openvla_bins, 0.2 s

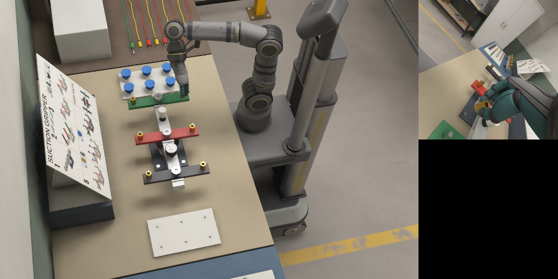R -91 -165 1909, -5 57 82, 18 81 -56, 10, tips 12 27 104, 20 49 105, 5 50 105. Base. Camera 2491, 5 -57 -82

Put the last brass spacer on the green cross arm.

128 112 142 128 123 122 0 128 128 128 128 128 128 128 128 128 128 128 128
